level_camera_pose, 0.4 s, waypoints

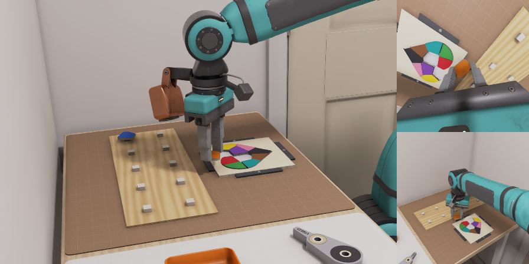R 7 411 956, 0 100 -1, -51 -1 -86, 36. Camera 457, -2 36 93, 100 5 0
R502603489500600499449499414036

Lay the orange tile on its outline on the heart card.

R508607507500600500486500401033
